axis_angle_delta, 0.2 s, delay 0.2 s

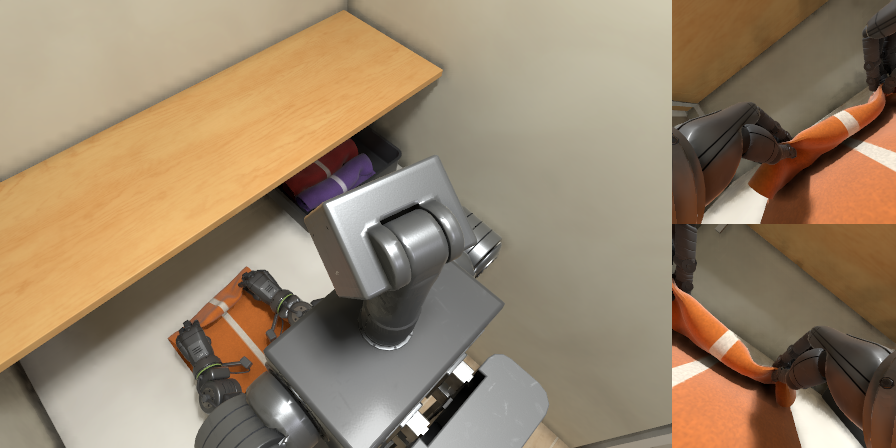R 468 5 45, 71 17 -68, 68 4 73, 0, tips 14 33 105, 19 46 107, 3 42 106, -10 39 102, -24 40 91. L 454 160 52, 71 -18 -68, -69 5 -73, 0, tips 13 -33 105, 18 -46 107, 3 -45 107, -11 -38 102, -23 -40 92. Base. Camera -37 185 1078, 39 -40 -83, -69 -73 3

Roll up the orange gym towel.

right position: -0.8 0.0 -0.5; rotation: -0.05 1.00 0.00 1.5; gripper: 0.1; thumb: 0.5 4.1 -2.8; index: -0.4 -2.7 -1.4; middle: 0.2 -1.3 -0.8; ring: 0.0 0.0 0.0
left position: -0.8 0.0 -0.7; rotation: 0.18 0.98 -0.01 1.9; gripper: 0.0; thumb: 0.6 -4.3 -3.0; index: -0.3 2.9 -1.5; middle: 0.2 1.6 -0.9; ring: 0.0 0.0 0.0
